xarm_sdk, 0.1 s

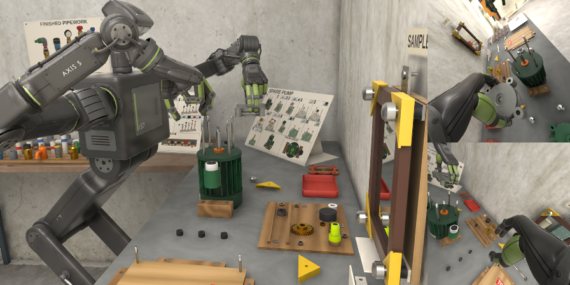R 373 -282 345, 1 25 -97, 81 56 15, 43, tips 15 18 124, 24 75 125, 6 76 126, -10 40 66, -22 40 60. L 381 177 279, 1 0 -100, -42 91 0, 80, tips 15 0 125, 24 -95 126, 6 -95 125, -10 -43 56, -22 -42 50. Base. Camera 723 -1034 487, -36 90 -25, 93 36 -5
right.set_servo_cartesian([373.3, -281.7, 344.8, 171.0, -11.5, 126.3])
right.set_gripper_position(377)
right.move_thumb(15.0, 18.1, 124.3)
right.move_index(23.8, 75.4, 125.4)
right.move_middle(5.9, 75.9, 125.6)
right.move_ring(-9.9, 40.0, 65.9)
right.move_little(-21.8, 39.5, 59.6)
left.set_servo_cartesian([381.5, 176.9, 279.1, -179.9, 0.3, -154.9])
left.set_gripper_position(708)
left.move_thumb(15.0, 0.1, 124.6)
left.move_index(24.0, -95.1, 125.5)
left.move_middle(5.5, -94.8, 125.3)
left.move_ring(-10.3, -42.5, 55.8)
left.move_little(-22.0, -41.9, 50.5)
base.move(0.0, 0.0, 0.0)

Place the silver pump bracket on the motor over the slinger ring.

right.set_servo_cartesian([373.2, -282.4, 344.7, 170.9, -11.5, 126.3])
right.set_gripper_position(375)
right.move_thumb(15.3, 17.7, 124.2)
right.move_index(23.8, 75.3, 125.3)
right.move_ring(-9.9, 39.9, 65.9)
right.move_little(-21.7, 39.6, 59.7)
left.set_servo_cartesian([367.3, 126.7, 313.4, -180.0, -0.2, -156.8])
left.set_gripper_position(581)
left.move_thumb(16.1, -30.8, 123.1)
left.move_index(22.8, -79.2, 126.5)
left.move_middle(5.6, -77.9, 124.2)
left.move_ring(-10.5, -42.8, 55.8)
left.move_little(-21.3, -41.0, 50.8)
base.move(0.1, -0.2, 0.0)
